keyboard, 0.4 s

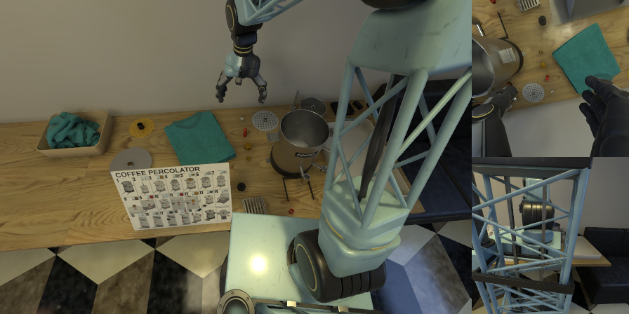R 22 559 601, 0 100 0, -98 0 20, 127, tips 0 -78 176, 30 73 178, 0 73 178, -30 73 178. Base. Camera 925, 0 86 51, 100 0 0

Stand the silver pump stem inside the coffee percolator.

> d42 f17 w31 e11 x26 thumb 0 8 -1 index 0 -14 0 middle 0 -14 0 ring 0 -14 0
